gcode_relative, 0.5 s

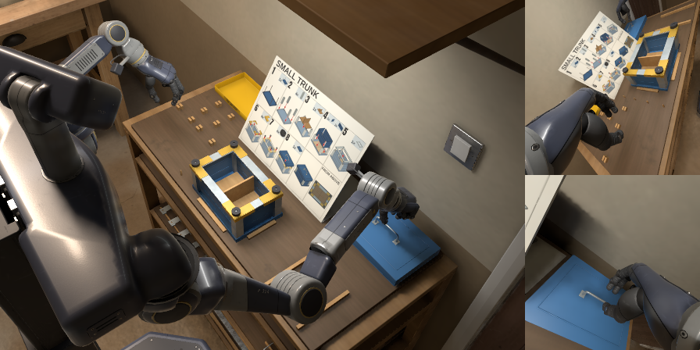R 712 -197 119, 0 0 -100, 100 -1 0, 24, tips 15 27 124, 23 66 125, 6 66 125, -10 40 66, -22 39 59. L 416 453 220, 0 -1 -100, -76 65 0, 34, tips 15 -22 124, 24 -72 126, 6 -71 125, -10 -40 66, -22 -39 60. Base. Camera -33 -646 1222, 38 53 -76, 81 -59 0

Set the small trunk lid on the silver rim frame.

T1 G91 G1 X0.1 Y1.1 Z-29.6
T2 G91 G1 X0.0 Y0.0 Z0.0 A0.0 B0.0 C0.0 S34.6
